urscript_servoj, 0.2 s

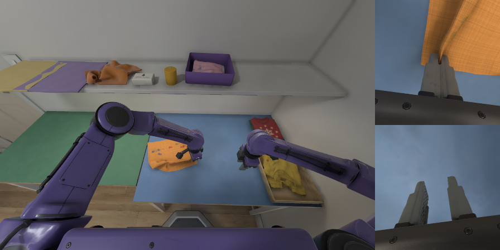R joints 74 76 88 129 -75 -95 -4, 376 -270 112, 0 0 -100, -100 5 0, 31. L joints 101 -4 46 85 -55 -56 22, 445 -36 29, 0 -1 -100, 93 36 0, 3. Torso joints 763. Base. Head 0 50. Camera 127 0 714, 64 0 -77, 0 -100 0
servoj([1.2905, 1.3257, 1.5415, 2.2582, -1.3153, -1.6607, -0.0654]) # right
rq_move(171) # right
servoj([1.7638, -0.0615, 0.8052, 1.4787, -0.9633, -0.9724, 0.3780]) # left
rq_move(248) # left
set_torso([0.763])
set_base([0.000, 0.000, 0.0000])
set_head([-0.0002, 0.8734])

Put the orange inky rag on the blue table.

servoj([1.2869, 1.3240, 1.5396, 2.2559, -1.3215, -1.6555, -0.0672]) # right
servoj([1.7573, -0.1700, 0.8213, 1.5046, -1.0011, -0.9549, 0.4701]) # left
rq_move(255) # left
set_torso([0.765])
set_base([0.000, 0.000, 0.0003])
